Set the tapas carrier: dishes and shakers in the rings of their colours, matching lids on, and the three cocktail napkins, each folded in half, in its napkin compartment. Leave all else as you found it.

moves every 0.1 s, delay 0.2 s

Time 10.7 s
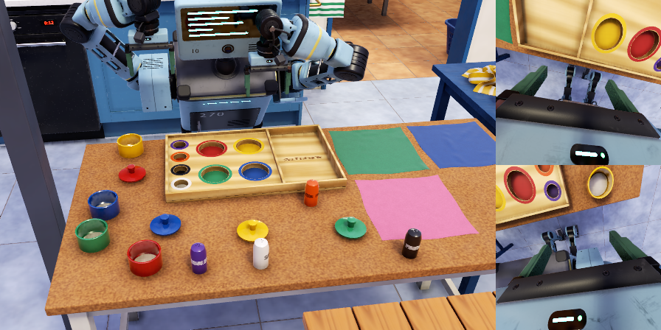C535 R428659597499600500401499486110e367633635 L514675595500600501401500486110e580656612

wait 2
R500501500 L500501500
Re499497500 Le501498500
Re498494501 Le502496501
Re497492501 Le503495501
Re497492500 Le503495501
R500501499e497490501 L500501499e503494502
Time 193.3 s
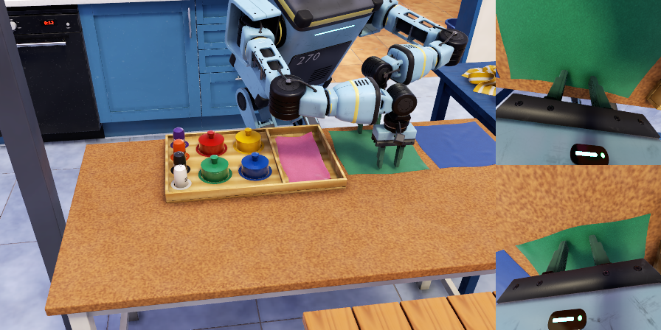C535 R602712550500600500400500493041e526655551 L597713601500600500400500493041e665654639

R500501500 L500500500
R500502500 L500501500
R500503500 L500503500
R500503500 L500504500
R500503500 L500503500
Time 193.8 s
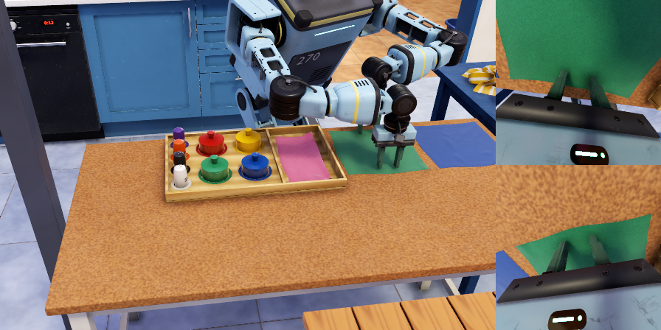C535 R602713550500600500400500493041e526656551 L597714601500600500400500493041e665654639

R500503500 L500503500
R500503500 L500503500500500500497
R500503500
R500504500500500500497
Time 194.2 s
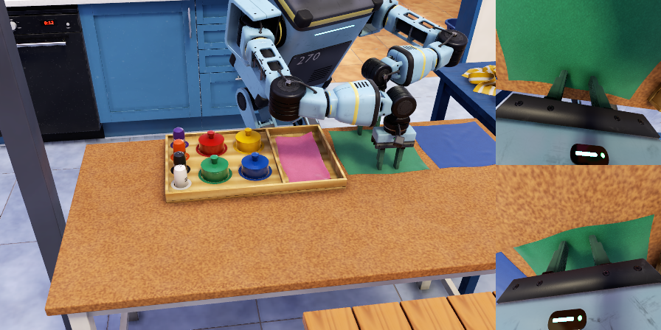C535 R602714550500600500400500493041e526656551 L597714601500600500400500493038e665654639

R500504500500500500509
R500504500500500500496 L501504500500500500497
hold
R501503500 L501503500
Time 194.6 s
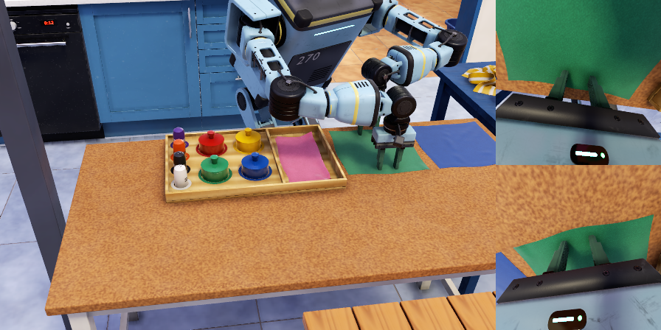C535 R602714550500600500400500493035e526656551 L597714601500600500400500493036e665655639

hold
R500503500500500500495 L501503500500500500494
hold
hold
hold
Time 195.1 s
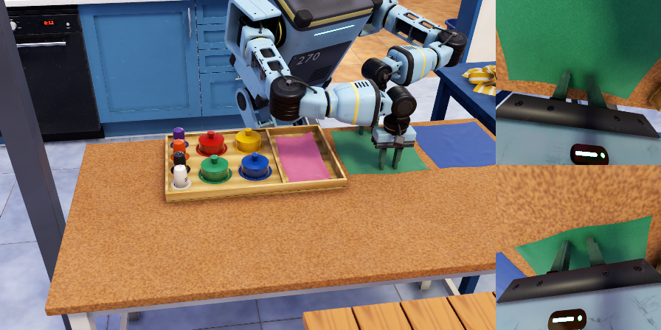C535 R602714550500600499400500493031e526656551 L597714601500600500400500493030e665655639

R500504500501500500494 L500503500500500499495
hold
R500503500
hold
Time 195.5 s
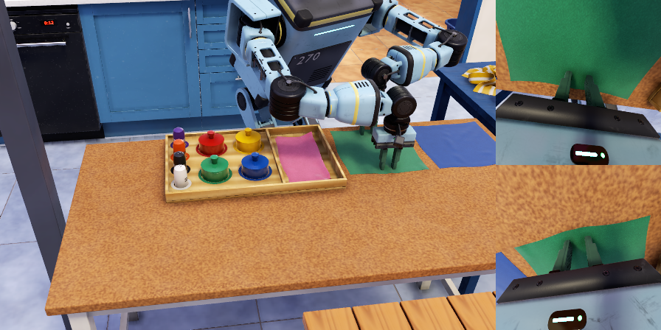C535 R602714550500600500400500493025e526656551 L597714601500600500400500493025e665654639

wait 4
R500504500
hold
R500503500
hold
hold
R500504500
hold
R500503500
hold
hold
R500504500
hold
R500503500
hold
hold
R500504500
hold
R500503500
hold
hold
R500504500
hold
R500503500
hold
L501504500
R500504500
L501503500
hold
R500503500
hold
hold
hold
R500504500
hold
hold
R500503500
L501504500
hold
R500504500 L501503500
hold
hold
hold
R500503500500500500495 L501503500500500500495
hold
L501504500
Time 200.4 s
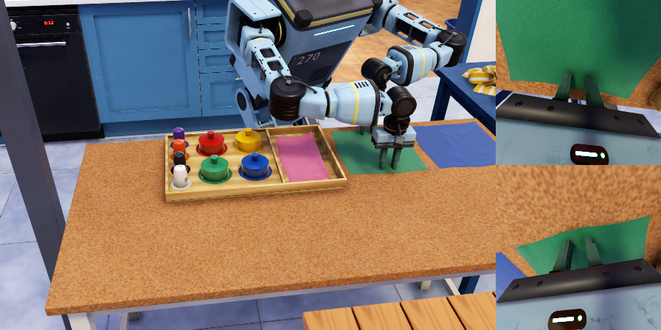C535 R602714550500600500400500493023e526656551 L597714601500600500400500493021e665655639

R500504500 L501503500500500500497
R500504500500500500494 L501503500500500500494
hold
R500503500
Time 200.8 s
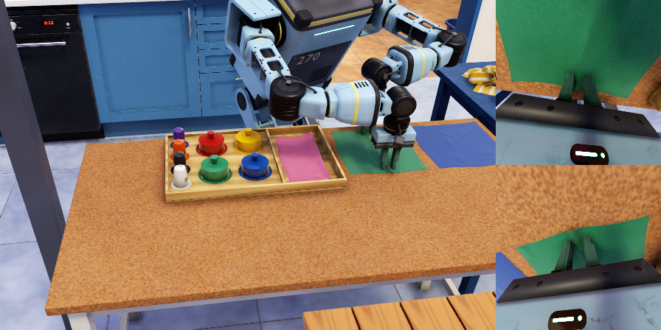C535 R602714550500600500400500493015e526656551 L597714601500600500400500493016e665655639

L500504500
R500503500500500500495 L500503500501500499495
R500504500
L501503500500500500497
hold
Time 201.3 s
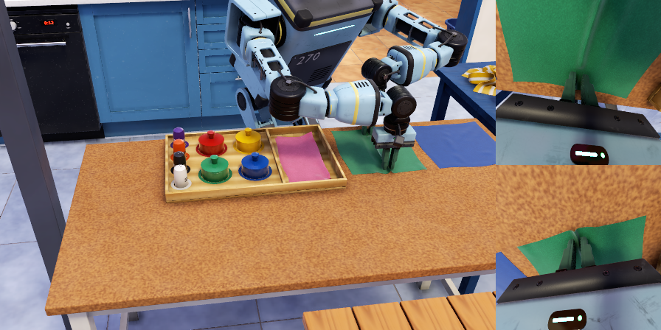C535 R602714550500600500400500493011e526656551 L597714601500600500400500493011e665655639

R500503500501500500497 L501504500500500500497
hold
L501503500500500500505
R500504500
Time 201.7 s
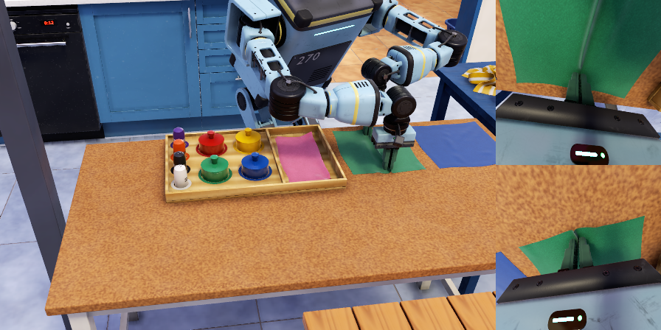C535 R602714550500600500400500493006e526656551 L597714601500600500400500493002e665655639

R500504500500500500497 L501503500500500500497
hold
hold
R500503500 L501504500
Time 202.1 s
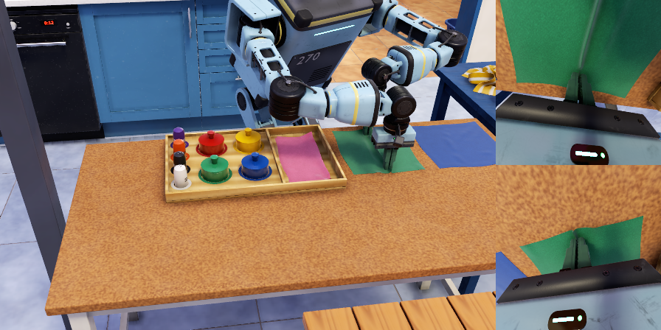C535 R602714550500600500400500493002e526656551 L597714601500600499400500493002e665655639

R500503500500500500497
R500503500500500500504
L501503500501500499504
hold
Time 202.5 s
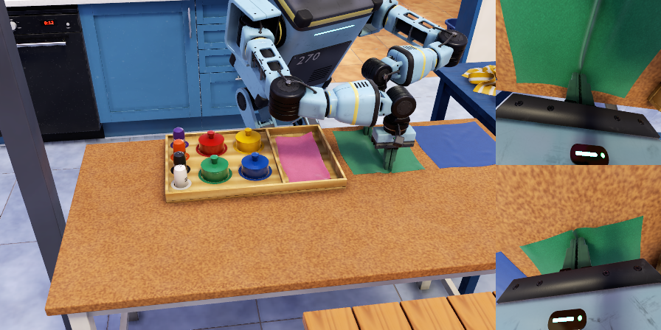C535 R602714550500600500400500493002e526656551 L597714601500600500400500493002e665655639

L501503500500500500500
hold
hold
hold
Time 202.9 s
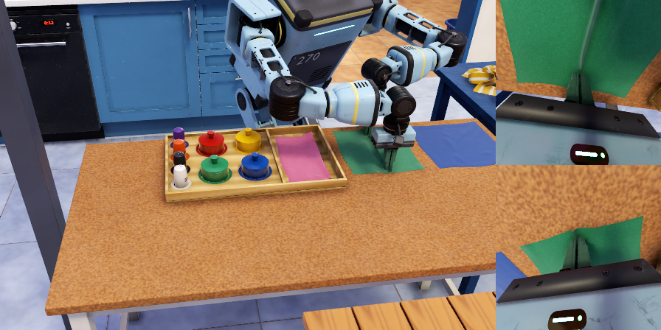C535 R602714550500600500400500493002e526656551 L597714601500600500400500493002e665655639

hold
R500502500 L501501500
R500499500 L500499501
R500494500 L500494501
R500488499 L500488500
R500483499 L500483500
R500480500 L500480500
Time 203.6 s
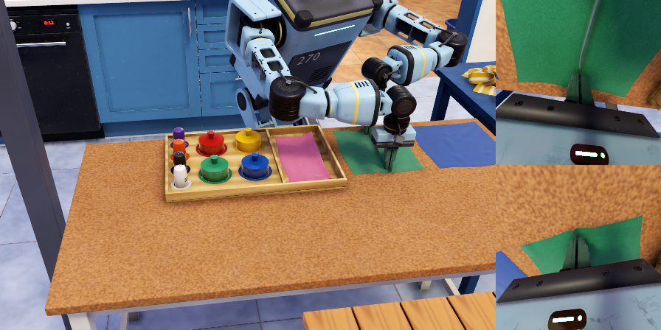C535 R602713550500600500400500492002e526655551 L597712601500600500400500493002e665653639

R500479500 L500479500
R500479500 L500478500
R500478500 L500478501
R500478500 L499479501
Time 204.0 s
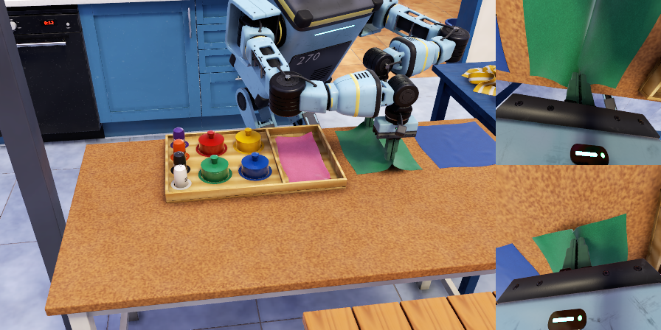C535 R602704550500600500400500493002e526651550 L597704601500600500400500493002e666649638

R500479500 L500479500
R500479499 L500478500e499485498
R500479500 L500479500e499484498
R500478500 L499479500500499500500
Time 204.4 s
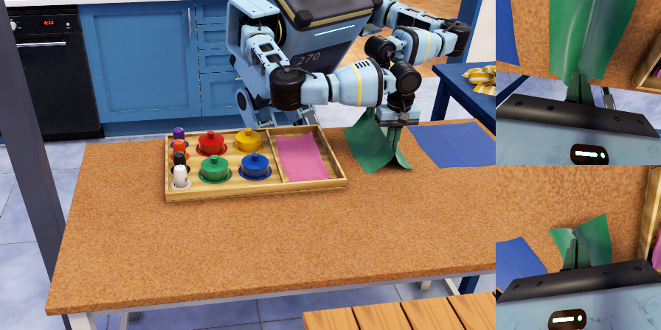C535 R602693550500600500400500493002e526646550 L597693601500600500400500493002e666643638

R500479500 L500479500
R500478499 L500478500
R500479500 L500478500
R499479500 L500479501
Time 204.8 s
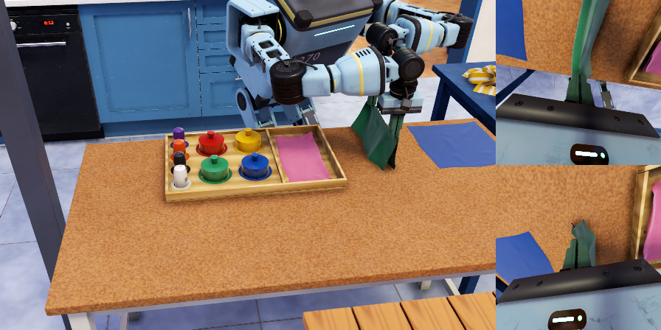C535 R602685550500600500400500493002e527641550 L597684601500600500400500492002e665637637

R499483500e500486500 L500483501
R500486500e500486500 L500487500
R500491499e499489500 L500491500
R500495499e499491500 L500494500
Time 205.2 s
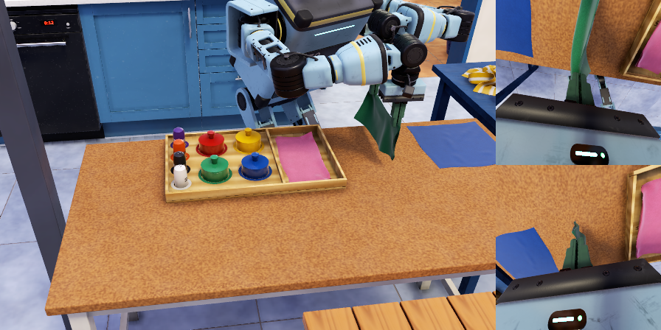C535 R602676550500600500400500492002e527636550 L597676601500600500400500492002e665633637

R500497499500501500500
hold
hold
hold
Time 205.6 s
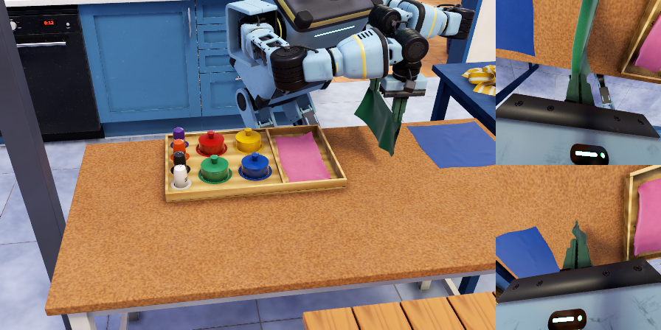C535 R602674550500600500400500493002e527633550 L597674601500600500400500492002e665633637

hold
hold
hold
hold
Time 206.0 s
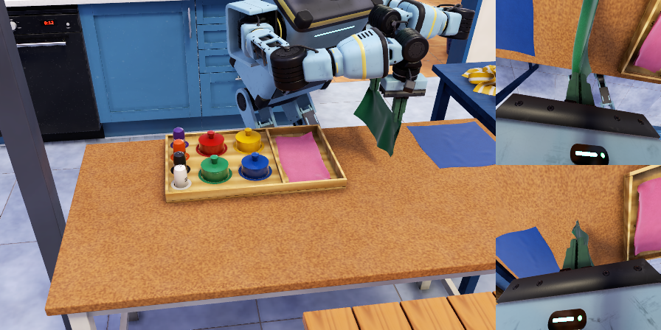C535 R602674550500600501400500493002e527633550 L597674601500600500400500492002e665633637

hold
hold
hold
hold
